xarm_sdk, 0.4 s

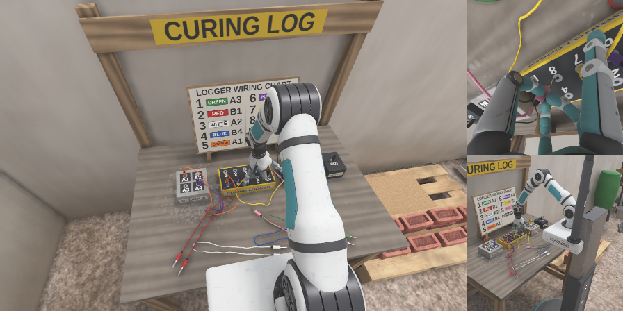R 608 -72 109, 1 -19 -98, 100 7 0, 8, tips 0 -13 133, 98 -32 141, 6 7 130, -7 11 133, -94 -30 144. Base. Camera 19 172 976, 63 -12 -76, -18 -98 0
arm.set_servo_cartesian([607.7, -72.1, 109.2, -179.7, 10.7, 94.0])
arm.set_gripper_position(43)
arm.move_thumb(0.0, -13.2, 132.7)
arm.move_index(97.8, -32.1, 141.4)
arm.move_middle(6.0, 7.3, 130.1)
arm.move_ring(-7.3, 11.1, 132.8)
arm.move_little(-93.6, -30.4, 143.7)
base.move(0.0, 0.0, 0.0)

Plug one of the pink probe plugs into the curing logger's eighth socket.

arm.set_servo_cartesian([616.2, -68.2, 93.7, -180.1, 11.0, 94.0])
arm.set_gripper_position(0)
arm.move_thumb(0.0, -9.1, 129.7)
arm.move_index(99.2, -32.5, 140.8)
arm.move_middle(4.9, 6.3, 129.3)
arm.move_ring(-4.3, 6.1, 128.8)
arm.move_little(-93.5, -30.3, 143.7)
base.move(0.0, -0.1, 0.0)
